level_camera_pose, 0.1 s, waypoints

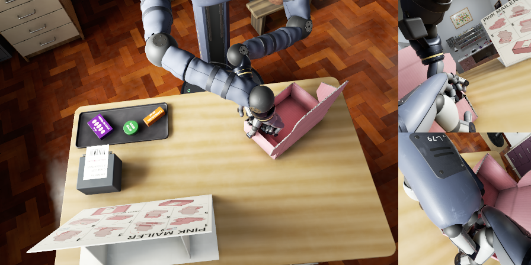R 103 904 434, -31 90 -30, 77 43 48, 24, tips 15 19 107, 17 73 107, 6 43 69, -10 41 61, -21 40 55. L 63 884 474, -1 84 -55, -30 52 80, 30, tips 16 -16 107, 16 -79 108, 6 -43 75, -10 -40 66, -22 -39 59. Camera 943, -9 89 44, 99 10 0
R526726359469590470577543548024t500500500i500500500m500500500r500500500l500500500 L516721368499584445470552580030t500500500i500500500m500500500r500500500l500500500

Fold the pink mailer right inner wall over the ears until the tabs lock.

R525726358470590470577542548025t501501499i500501500m500500503r500500503l500499502 L516722369497587451468546583012i500513500
